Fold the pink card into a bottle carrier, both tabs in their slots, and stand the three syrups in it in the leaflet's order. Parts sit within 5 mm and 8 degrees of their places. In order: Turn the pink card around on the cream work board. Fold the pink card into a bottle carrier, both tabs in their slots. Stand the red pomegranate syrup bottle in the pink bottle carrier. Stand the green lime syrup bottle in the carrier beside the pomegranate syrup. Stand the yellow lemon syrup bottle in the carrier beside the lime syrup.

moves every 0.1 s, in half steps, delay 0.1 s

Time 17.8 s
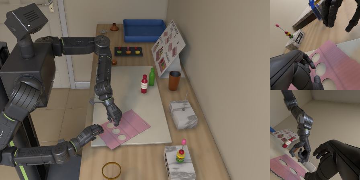C539 R461735454560557556542418539045t512511604i518569605m503568605r490569602l477570592e353730417 L478744480500600500432500573011t514477590i515445591m505463562r492466555l482467550e456674568

Lt500501500i500499500
L498498501
R498500501
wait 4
R497500500
hold
R496500498
hold
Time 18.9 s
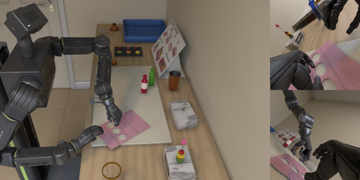C539 R460736454560557556542418539045t512511604i518569605m503568605r490569602l477570592e353730416 L478744480500600500432500573013t514479590i514442592m505463562r492466556l482467551e456674568

hold
hold
R499502506500502500500 L498508501499504498500
R500506510500504500500 L498518501499506498500
R504512517500508500500e499502511 L498530504500510500500
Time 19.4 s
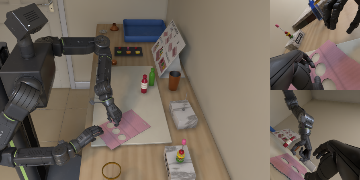C539 R460736454560557556542418539045t512511604i518569605m503568605r490569602l477570592e353730417 L478744480500600500432500574013t514479590i514442592m505463562r492466556l482467551e456674568

R505516522500510500500e498502510 L498538504500510500500
R503516520e498500504 L497540503500508500500
R501514517499508498500e497500500 L497536503
Re500498497 L497530500
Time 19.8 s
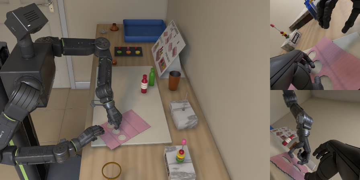C539 R461739456562557553544418537045t512511604i518569605m503568605r490569602l477570592e352730418 L479750480500600500436500577013t514479590i514442592m505463562r492466556l482467551e455677568

L497524500
L498516501
R498500501 Lt500497500i500503500
L498506501t501495500i501505500
